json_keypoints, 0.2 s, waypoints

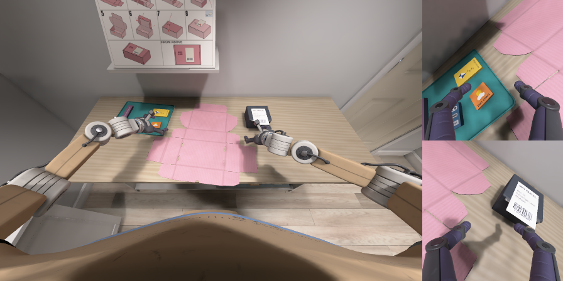R 514 -217 906, 73 6 -68, 40 -85 34, 79, tips 0 -49 147, 0 47 147. L 575 275 905, 69 -24 -69, -59 -73 -34, 80, tips 0 48 147, 0 -48 147. Base. Head 0 56. Camera 87 0 1471, 56 0 -83, 0 -100 0
{"right": {"points": [426.5, -224.6, 988.0, 494.1, -174.5, 889.0, 533.5, -259.1, 923.0], "thumb": [0.0, -48.7, 146.6], "index": [0.0, 47.2, 147.0]}, "left": {"points": [492.4, 304.4, 986.8, 545.2, 238.9, 887.8, 604.4, 311.6, 921.3], "thumb": [0.0, 48.5, 146.6], "index": [0.0, -47.7, 146.9]}, "base": [0.0, 0.0, 0.000], "head": [0.002, 0.978]}

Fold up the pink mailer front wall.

{"right": {"points": [425.8, -222.9, 967.5, 494.3, -173.9, 868.5, 533.1, -258.9, 903.6], "thumb": [0.0, -48.5, 146.6], "index": [0.0, 47.6, 147.0]}, "left": {"points": [492.1, 302.9, 965.9, 544.7, 237.3, 866.7, 604.2, 310.3, 900.5], "thumb": [0.0, 48.4, 146.6], "index": [0.0, -47.9, 146.9]}}
